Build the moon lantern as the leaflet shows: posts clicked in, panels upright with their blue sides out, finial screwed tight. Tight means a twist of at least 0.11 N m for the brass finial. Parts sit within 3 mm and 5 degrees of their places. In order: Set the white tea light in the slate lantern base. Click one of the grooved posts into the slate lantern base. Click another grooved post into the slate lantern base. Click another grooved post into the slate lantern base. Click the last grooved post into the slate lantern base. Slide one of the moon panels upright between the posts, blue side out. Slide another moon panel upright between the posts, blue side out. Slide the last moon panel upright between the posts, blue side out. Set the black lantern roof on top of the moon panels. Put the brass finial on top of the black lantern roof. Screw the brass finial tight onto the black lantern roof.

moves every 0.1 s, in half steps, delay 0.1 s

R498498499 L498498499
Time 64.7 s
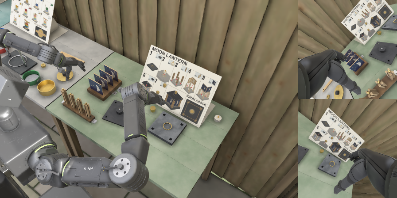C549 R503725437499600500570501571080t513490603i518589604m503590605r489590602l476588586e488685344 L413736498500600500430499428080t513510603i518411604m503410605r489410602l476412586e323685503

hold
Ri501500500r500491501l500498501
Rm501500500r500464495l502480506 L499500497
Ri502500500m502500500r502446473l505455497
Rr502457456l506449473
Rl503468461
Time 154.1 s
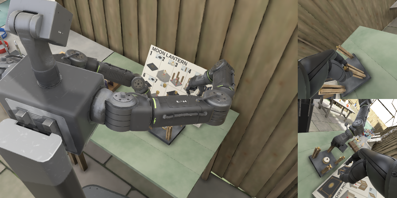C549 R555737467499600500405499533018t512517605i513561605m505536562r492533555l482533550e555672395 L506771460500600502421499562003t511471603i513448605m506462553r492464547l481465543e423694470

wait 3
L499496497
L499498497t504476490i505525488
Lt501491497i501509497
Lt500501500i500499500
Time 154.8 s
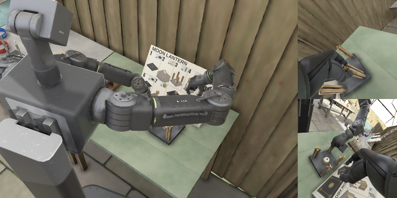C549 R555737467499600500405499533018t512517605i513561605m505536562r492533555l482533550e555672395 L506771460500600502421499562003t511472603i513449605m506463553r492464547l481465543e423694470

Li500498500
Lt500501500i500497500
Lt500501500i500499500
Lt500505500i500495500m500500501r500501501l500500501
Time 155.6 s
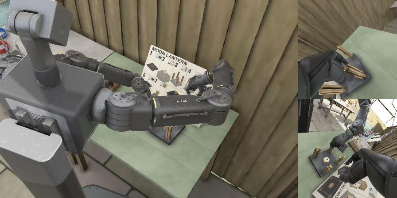C549 R555737467499600500405499533018t512517605i513561605m505536562r492533555l482533550e555672395 L506771460500600502421499561016t512480604i513440605m506464559r492466551l482467546e423694470

L496480499t501501501m499500503r500500502e492504504
L496462499t501501501i500499500l501501503e485498512
L496438499r500500502l500500501e481490519
L496426499t500501500l500500501e478490520
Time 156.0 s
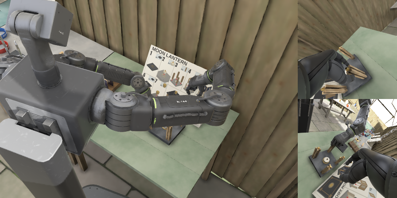C549 R555737467499600500405499533018t512517605i513561605m505536562r492533555l482533550e555672395 L506766460500600502421499562017t513482605i513439605m505464562r492466553l482467549e420694472

L496430499r500500502e480496514
L496446499e487502506
L496468499e494504500
hold
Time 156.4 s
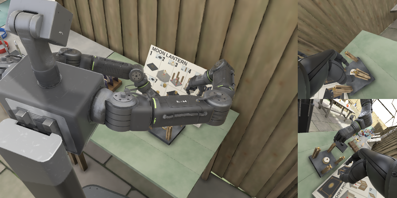C549 R555737467499600500405499533018t512517605i513561605m505536562r492533555l482533550e555672395 L506756460500600502421498562018t513482605i513439605m505464562r492466555l482467550e417694474

hold
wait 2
Lt500503501i500496501m500500504r500501501
Lt500511501i501489501m500498516r500502510l501502505
Lt500521500i501481500m499481535r498491534l501500521
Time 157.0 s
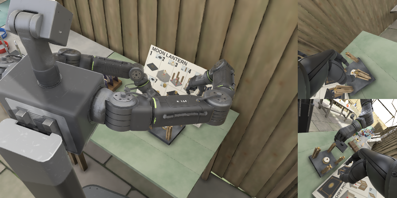C549 R555737467499600500405499533018t512517605i513561605m505536562r492533555l482533550e555672395 L506756460500600502421499562024t513486605i513434606m505464568r492467558l482468551e417694474

Lt500524498i504478498m498454538r497461545l497480538
Li504485498m499455525r496445534l493451532
Lt500509498i503491499m500466508r499459514l493450515
Lm500484500r501480500
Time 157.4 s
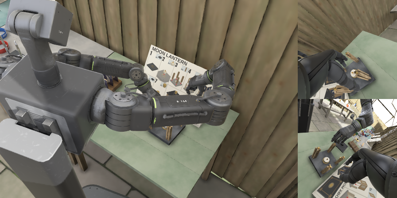C549 R555737467499600500405499533018t512517605i513561605m505536562r492533555l482533550e555672395 L506756460500600502421499562078t513508604i517414605m503421606r488425604l478437592e417694474

Lr501490499l500487496
hold
Ll501496498
Ll500497498
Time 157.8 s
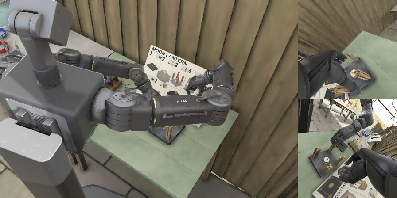C549 R555737467499600500405499533018t512517605i513561605m505536562r492533555l482533550e555672395 L506756460500600502421499562080t512510603i517411604m503411605r489410603l477413586e417694474

hold
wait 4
L487494506500494500500t500494501i500505501m500502500r500502500l500503502
L473492516500486500500t500488501i500511501m500508500r500508500l500507504
L456488531500476500500t500485501i500514501m500512500r500512500l500510504
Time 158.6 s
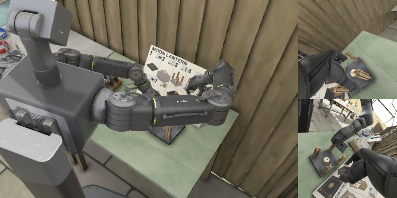C549 R555737467499600500405499533018t512517605i513561605m505536562r492533555l482533550e555672395 L505755461500600502419498559076t513504604i517417605m503414605r489413603l477417589e415693476

L442484541499466497500t500487500i500512500m500512500r500510499l500511503
L428480552499460497500t500488500i500511500m500512500r500510499l500512501
L421478558498456499500t500487500i500511500m500512500r500511500l500510500
L418478561500454500500t500485500i500512500m500512500r500512500e407480532
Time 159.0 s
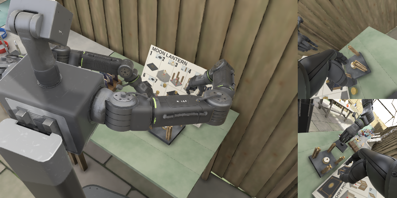C549 R555737467499600500405499533018t512517605i513561605m505536562r492533555l482533550e555672395 L494752470500600502408499540045t513488605i517432606m503429605r489427602l477434593e401692482

L419478559498452499500t500488500i500512500m500512500r500512500l499507499e409480526
L417482558498452499500t500491500m500512500r500512500l500509500
L416484560498452499500t500497500i500506500m500508500r500511500l500504500
L416490560499452502500t500497500i500504500m500505500r500505500l500504500
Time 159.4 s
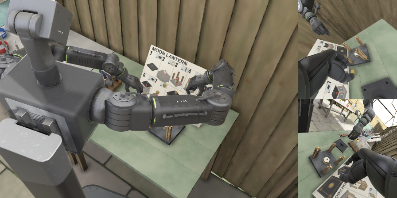C549 R555737467499600500405499533018t512517605i513561605m505536562r492533555l482533550e555672395 L480749480500600501401500512019t513476605i517444606m503444605r489442602l477443592e384689486

L416496560499452502500t500497499i500504499m500501499r500504500
L416504560500452500500t501486496i500508498m500504499
L416510560500452500500t500499500i501500500m500502500
L416516560500454500500t500503501i500498501
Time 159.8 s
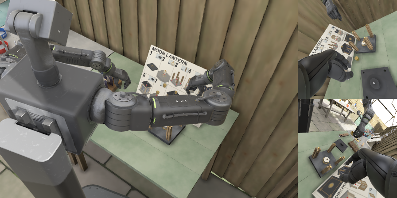C549 R555737467499600500405499533018t512517605i513561605m505536562r492533555l482533550e555672395 L466749491499600501401500483006t513468603i518451604m503447605r489446602l477445592e370690484

L416522560500454500500
L416530560500452500500
L418536561500452500500
L418542561500452500500e455512476
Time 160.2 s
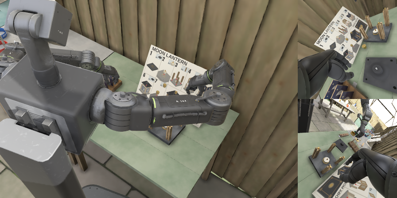C549 R555737467499600500405499533018t512517605i513561605m505536562r492533555l482533550e555672395 L451755503499600500412499453014t513474605i517447606m503447605r489446602l477445592e359692480

L416544560500452500500e459510478
L416544560501452498500
L419544559503454499500
L424542555502458501500
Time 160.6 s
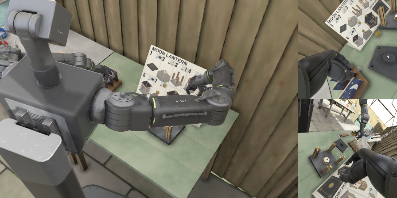C549 R555737467499600500405499533018t512517605i513561605m505536562r492533555l482533550e555672395 L439762513500600499426500433014t513474605i517447606m503447605r489446602l477445592e352694476

L433536547502462501500
L448528535500470500500
L463518523500478500500
L479508512
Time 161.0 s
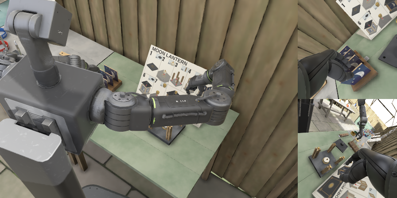C549 R555737467499600500405499533018t512517605i513561605m505536562r492533555l482533550e555672395 L429767520500600499440500420014t513474605i517447606m503447605r489446602l477445592e350697473

L490504505
hold
hold
hold
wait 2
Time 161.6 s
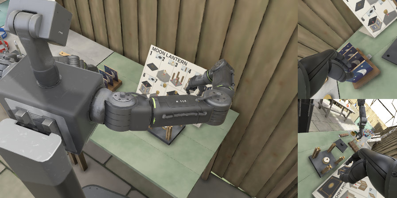C549 R555737467499600500405499533018t512517605i513561605m505536562r492533555l482533550e555672395 L428768521500600500442500419014t513474605i517447606m503447605r489446602l477445592e350697473

hold
hold
hold
L501500498
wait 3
L499512497
L501526498
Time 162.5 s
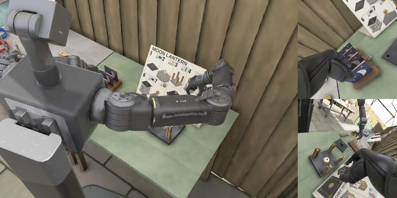C549 R555737467499600500405499533018t512517605i513561605m505536562r492533555l482533550e555672395 L429769520500600500442500419014t513474605i517447606m503447605r489446602l477445592e350697473

L501534498
L499532497
L499522497
hold
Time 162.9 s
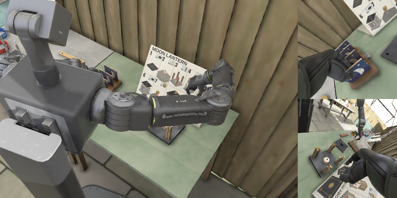C549 R555737467499600500405499533018t512517605i513561605m505536562r492533555l482533550e555672395 L429774520500600499442500419014t513474605i517447606m503447605r489446602l477445592e352700472

hold
Lt500497500i500504500m500503500r500503500l500503500
Lt500495500i500506500m500505500r500505500l500506500
Lt500495500i500506500m500505500r500505500
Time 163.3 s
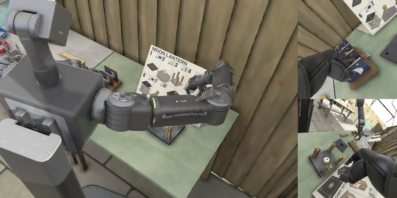C549 R555737467499600500405499533018t512517605i513561605m505536562r492533555l482533550e555672395 L429774520500600500442500419010t513472605i517450606m503449605r489449602l476448592e352700472

Lt500495500i500507500m500505500r500505500l500506500
Lt500495500i500506500m500505500r500505500l500506500
Lt500495500i500505499m500505500r500505500
Lt500496498m500500499r500508500l501506500
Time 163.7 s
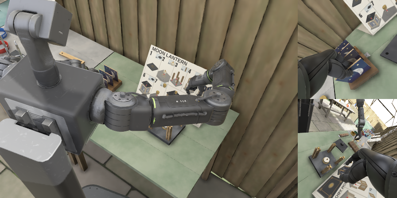C549 R555737467499600500405499533018t512517605i513561605m505536562r492533555l482533550e555672395 L429774520500600500442500419001t513469606i518455606m503455606r489455603l476455592e352700472

Lt501490496i500506498m500501499
Lt502484493i499509496m500502498r501503499
Lt502482493r501504498
Li499507497
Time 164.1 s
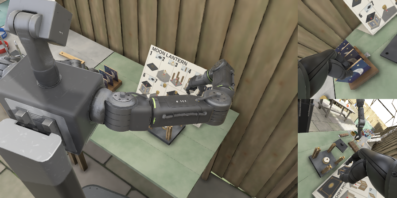C549 R555737467499600500405499533018t512517605i513561605m505536562r492533555l482533550e555672395 L429774520500600500441500419000t513469605i517457605m503456604r489457603l476458593e352700472

Lt502484494
L498496499
L498482499l500502499
L499462497501500498500
L507438485503506499500e484472511
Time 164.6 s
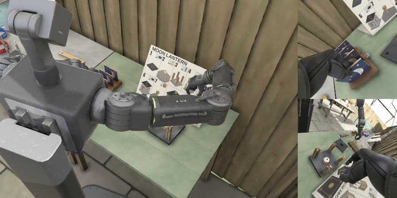C549 R555737467499600500405499533018t512517605i513561605m505536562r492533555l482533550e555672395 L429772521500600500441500419000t513469605i517457605m503456604r489457603l476458592e351699472

L518420470502512501500e483464513
L530408455502518501500e486462516
L541402442502524501500
L545400435504530501500t500486494i500511496l501500500
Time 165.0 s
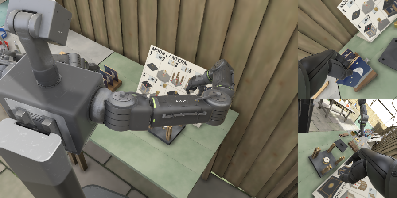C549 R555737467499600500405499533018t512517605i513561605m505536562r492533555l482533550e555672395 L433758514500600502434501425000t514467604i517455606m503456604r489459603l476459592e348693474

L547398429503532503500
L547398429503532503500
L547398431501530503500
L543408436502528501500
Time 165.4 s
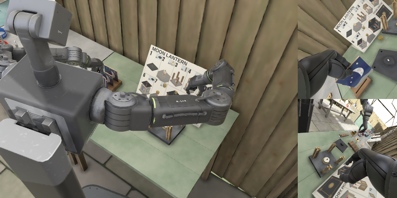C549 R555737467499600500405499533018t512517605i513561605m505536562r492533555l482533550e555672395 L442740503499600504422502438000t514467604i519455606m503456604r489459603l477459592e349688477

L536420445502524501500
L527438456502520501500
L519456468500514500500e516480516
L510476482500508500500
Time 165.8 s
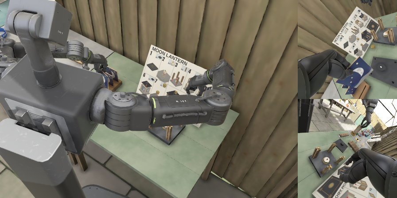C549 R555737467499600500405499533018t512517605i513561605m505536562r492533555l482533550e555672395 L447729495499600506414502448000t514467604i519455606m503456604r489459603l477459592e351685480

L503488492
Li498510496r501503498
hold
hold
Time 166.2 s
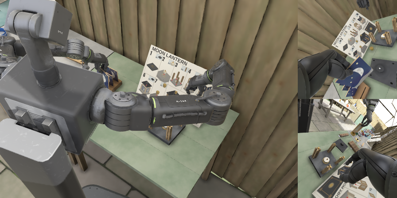C549 R555737467499600500405499533018t512517605i513561605m505536562r492533555l482533550e555672395 L448728494499600506414502449000t514467604i517455606m503456604r489459602l477459592e352684481

B501501497
B503503490
B505506478
B508510466
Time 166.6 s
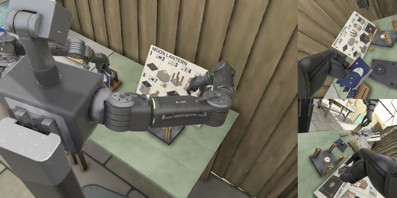C549 R557737464499600500407499536018t512517605i513561605m505536562r492533555l482533550e555672393 L451727495499600506412502452000t514467604i517455606m503456604r490459602l477459592e354684485

Lt499486495r500501499 B511513456
B514515447
B516517438
B517519431
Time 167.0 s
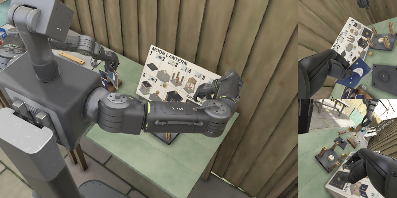C549 R564737451499600500413499550018t512517605i513561605m505536562r492533555l482533550e551672381 L464728498500600506406502466000t513467604i517455606m503456604r489459602l477459592e368684502

B519521426
B520522423
B521522421
B520522421
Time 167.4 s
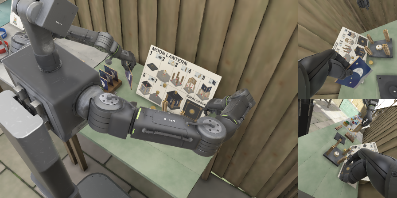C549 R571737429500600500427499568018t512517605i513561605m505536562r492533555l482533550e543672363 L484728497501600506401502489000t513467604i517455606m503456604r489459602l477459592e391684524

B520521423
B519520426
B518519432
B515517439
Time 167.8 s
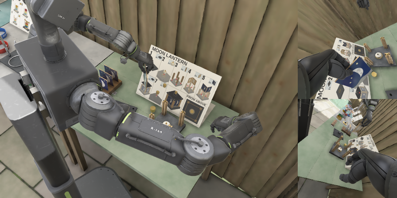C549 R574737407500600501443499582018t512517605i513561605m505536562r492533555l482533550e531672349 L504728493502600505401502511000t513467604i517455606m503456604r489459602l477459592e419684539

B513515448
B511512457
B508509468
B505506479
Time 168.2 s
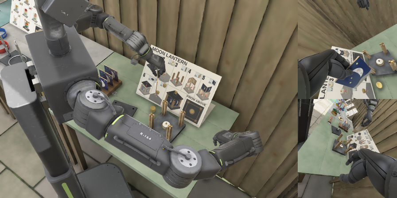C549 R573737394500600501455499589018t512517605i513561605m505536562r492533555l482533550e523672342 L515728488503600505403502524000t513467604i517455606m503456604r489459602l477459592e437683545

Lt498486495
hold
hold
hold
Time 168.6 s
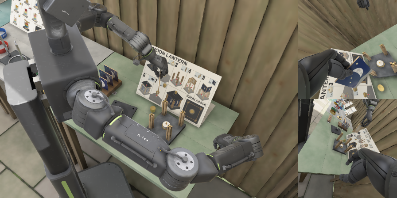C549 R572737392500600501456499590018t512517605i513561605m505536562r492533555l482533550e522672341 L516727487503600505403502525000t513467604i517455606m503456604r489458602l477459592e439683546

hold
hold
L494510485500506500500
L490520467503512499500
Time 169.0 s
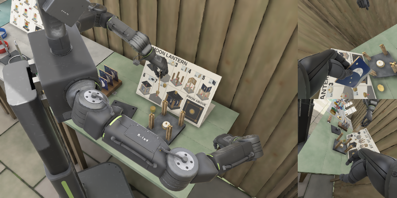C549 R572737392500600501456499590018t512517605i513561605m505536562r492533555l482533550e522672341 L516728487503600505403502526000t513467604i517455606m503456604r489458602l477459592e439684545

L484536442503522499500
L482546428503526499500
L483552437503524499500
L488548456501518498500
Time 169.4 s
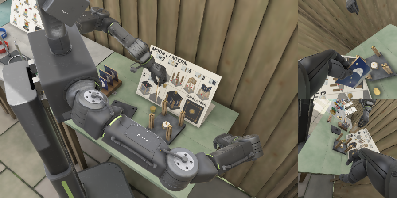C549 R572737392500600501456499590018t512517605i513561605m505536562r492533555l482533550e522672341 L513735476504600506408502538000t513467604i517455606m503456604r489458602l477459592e442689542

L493534478
hold
hold
hold
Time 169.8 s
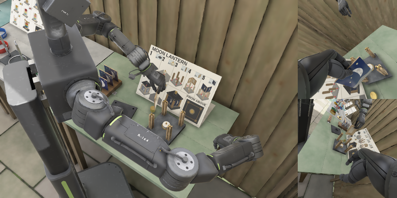C549 R572737392500600501456499590018t512517605i513561605m505536562r492533555l482533550e522672341 L513740474505600506409502542000t513467604i517455606m503456604r489458602l477459592e442691540

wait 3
L495508496494500498500
L490516492491502497500
L489520490
L490516492
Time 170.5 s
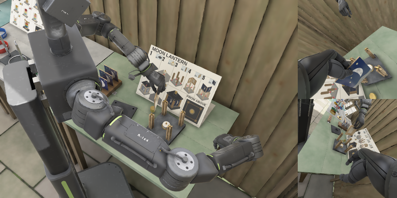C549 R572737392500600501456499590018t512517605i513561605m505536562r492533555l482533550e522672341 L512741473506600502410505543000t513467604i517455606m503456604r489458602l477459592e441693540

L492508493498500499500
L491504495
L492500497498502499500
L492500499500506500500
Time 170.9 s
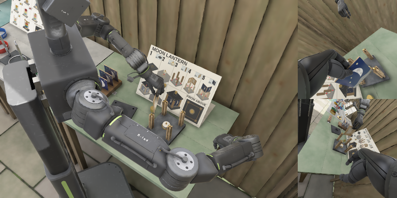C549 R572737392500600501456499590018t512517605i513561605m505536562r492533555l482533550e522672341 L511743471507600501410506543000t513467604i517455606m503456604r489458602l477459592e440694540

L496498499500518500500
L501498496500530500500
L506498494500540500500
L510498491500542500500
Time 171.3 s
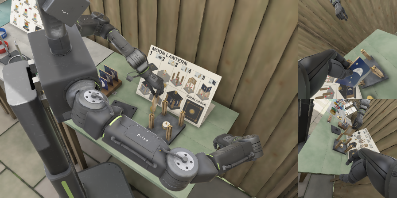C549 R572737392500600501456499590018t512517605i513561605m505536562r492533555l482533550e522672341 L511743471507600500415505553000t512467604i517455606m503456604r489458602l477459592e441691541

L510498489500542500500e535462503
L508498490500540500500
L504498493498528499500
hold
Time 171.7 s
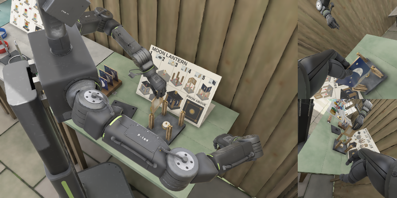C549 R572737392500600501456499590018t512517605i513561605m505536562r492533555l482533550e522672341 L513743469506600499431505572000t512467604i517455606m503456604r489458602l477459592e446686541

L498498499
hold
hold
hold
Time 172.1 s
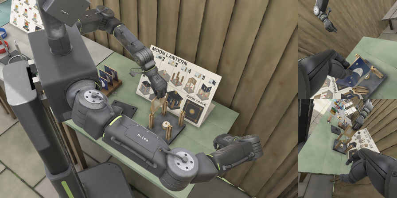C549 R572737392500600501456499590018t512517605i513561605m505536562r492533555l482533550e522672341 L514743469506600498434506575000t512467604i517455606m503456604r489458602l477459592e447685541

hold
L499500502499500502500
L501500504497498503500
L500502506494498504500
L500502506494498504500
L500504506495500503500
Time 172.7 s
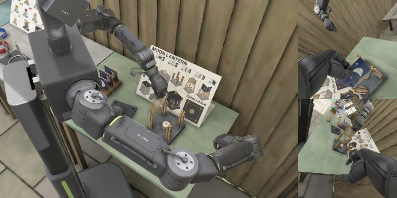C549 R572737392500600501456499590018t512517605i513561605m505536562r492533555l482533550e522672341 L514743469504600496433506574000t512467604i517455606m503456604r489458602l477459592e447685542

L501506504495500503500
hold
hold
hold
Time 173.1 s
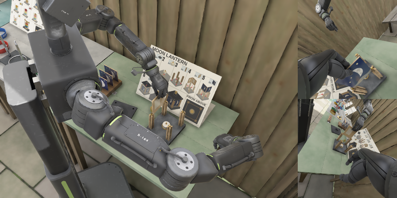C549 R572737392500600501456499590018t512517605i513561605m505536562r492533555l482533550e522672341 L514744470503600493433507574000t512467604i517455606m503456604r489458602l477459592e447685542

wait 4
L499514504499500502500
L501530504496502505500
L501548504
L499560504
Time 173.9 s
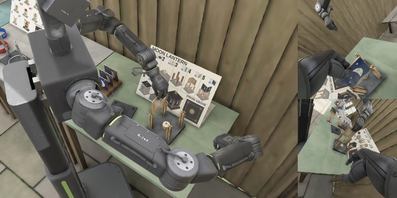C549 R572737392500600501456499590018t512517605i513561605m505536562r492533555l482533550e522672341 L515749470501600492433507574000t512467604i517455606m503456604r489458602l477459592e447686541

L497576503497500501500
L497586501
L497584501
L496572501
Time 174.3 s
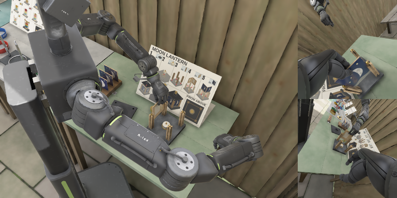C549 R572737392500600501456499590018t512517605i513561605m505536562r492533555l482533550e522672341 L515761470500600491433507574000t512467604i517455606m503456604r489458602l477459592e448693537

L496554501t499486494i500511496r501501500
L496538501
hold
L497508501
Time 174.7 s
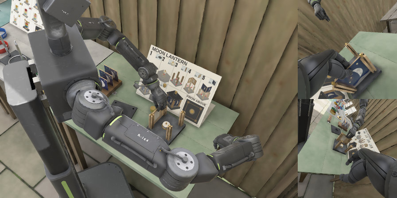C549 R572737392500600501456499590018t512517605i513561605m505536562r492533555l482533550e522672341 L515770470500600491433507574000t513467604i518455606m503456604r490458602l477459592e448696535

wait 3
Lt499489496i499508497
Lt500496499i500503499m500501500r500501500
Lt500501500i500499500m500499500r500499500l500499500
Lt500501500i500499500m500498500r500498500l500498500
Lt500502500i500498500m500498500r500497500l500497500
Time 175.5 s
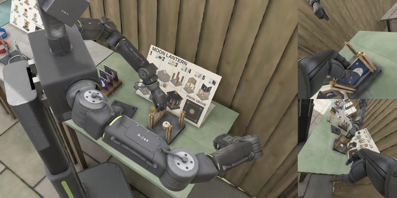C549 R572737392500600501456499590018t512517605i513561605m505536562r492533555l482533550e522672341 L515770470500600491433507574002t513468605i519453607m503455605r490457603l477459592e448696535

Lt500502500i500498500m500497500r500497500l500497500
Lt500504500i500496500m500496500r500496500l500496500
Lt500502500m500497500
Li499496499m500498500r500494500l499493500
